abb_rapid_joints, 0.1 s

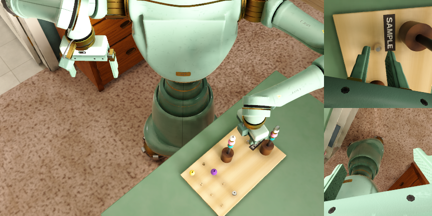R joints 141 50 -98 105 -107 135 -172, 407 -245 350, 0 0 -100, 0 -100 0, 110. L joints 104 48 -108 113 118 -98 32, 440 232 53, -4 9 -99, 90 44 0, 26. Torso joints 298. Camera 945 10 1020, -53 -7 -84, -6 100 -5
T_ROB_R: MoveAbsJ [141.2,50.2,-98.3,105.5,-107.0,134.7,-172.1], vmax, fine, tool0;
T_ROB_R: g_MoveTo 110.0;
T_ROB_L: MoveAbsJ [104.5,47.7,-107.9,113.3,118.1,-98.4,31.8], vmax, fine, tool0;
T_ROB_L: g_MoveTo 26.1;
Set_torso [298.3];

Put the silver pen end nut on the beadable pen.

T_ROB_L: MoveAbsJ [103.4,47.8,-107.9,113.1,116.7,-97.7,31.3], vmax, fine, tool0;
